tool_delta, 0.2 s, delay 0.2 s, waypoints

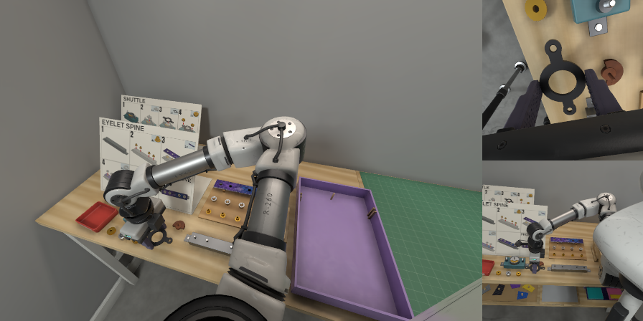R -260 533 267, 0 100 1, 27 -1 96, 55. Base. Camera 591, 0 65 76, 100 0 0

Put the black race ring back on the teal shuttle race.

R599556471500500499490 B500500500
